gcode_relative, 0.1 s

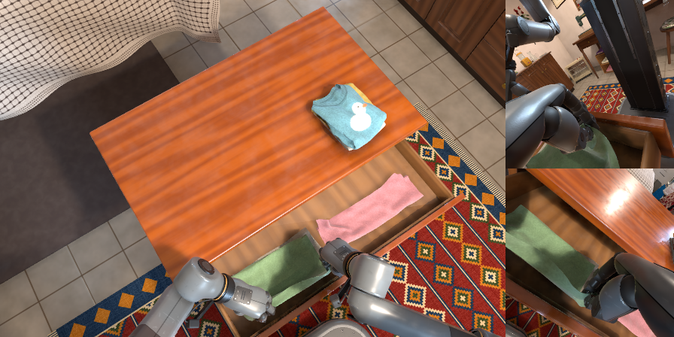R 365 -118 764, -25 0 -97, 97 -1 -25, 0, tips 15 49 120, 24 56 125, 6 55 124, -13 50 121. L 375 104 756, -23 -5 -97, 67 72 -20, 0, tips 12 -49 120, 24 -51 123, 6 -59 126, -13 -49 121. Base. Camera 348 119 1834, 31 -18 -93, -53 -85 -1

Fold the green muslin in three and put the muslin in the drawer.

T1 G91 G1 X4.1 Y0.3 Z-1.3 A0.2 B-0.7 C-0.5 S0.0
T2 G91 G1 X4.2 Y0.6 Z-1.4 A-0.3 B-0.4 C0.8 S0.0
